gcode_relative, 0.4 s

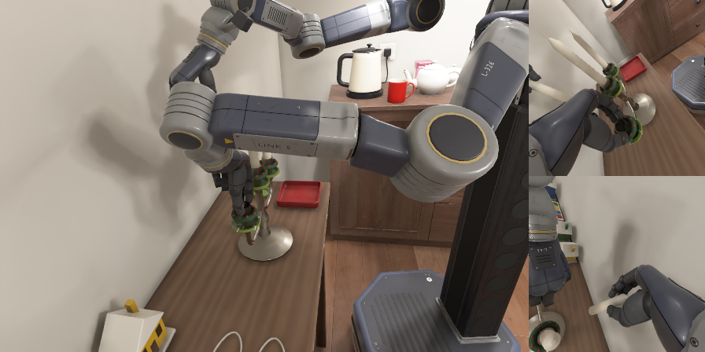R 630 123 1104, 0 0 -100, 89 46 0, 11, tips 15 32 125, 24 58 125, 6 58 126, -10 41 61, -21 40 55. L 551 241 969, 0 0 -100, 11 99 0, 24, tips 15 -27 125, 24 -65 126, 7 -66 125, -10 -40 65, -21 -39 59. Base. Camera 465 731 1288, 7 -88 -48, -99 -2 -11

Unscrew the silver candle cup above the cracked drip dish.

T1 G91 G1 X0.5 Y-0.3 Z-0.2 A0.0 B0.0 C0.0 S0.0
T2 G91 G1 X-0.7 Y-0.2 Z-0.6 A-0.3 B0.2 C1.4 S6.4
T2 M100 (thumb) 1.0 -9.3 -3.5
T2 M100 (index) -0.8 2.7 -1.6
T2 M100 (middle) 0.2 2.3 -2.2
T2 M100 (ring) 0.0 0.0 -3.2
T2 M100 (little) 0.9 0.0 -3.1
